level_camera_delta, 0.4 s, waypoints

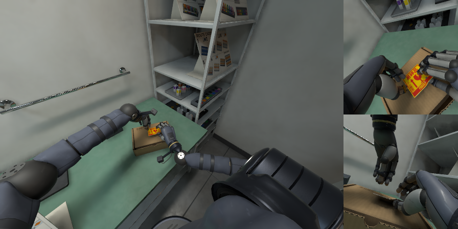R -81 534 453, -54 51 67, -10 -82 56, 19, tips 15 29 125, 20 63 125, 5 63 125, -13 63 122, -27 65 110. L -142 510 460, 12 99 -5, -1 -5 -100, 13, tips 14 -33 124, 21 -61 126, 4 -61 125, -13 -61 122, -28 -63 110. Base. Head -34 42. Camera 1441, 0 67 75, 100 0 0

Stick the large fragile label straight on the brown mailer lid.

R500504502490500497499t500500500i500500500m500500500r500499500l500499500 L510508506500500500501t500500500i500500500m500500501l500499500 B500500500
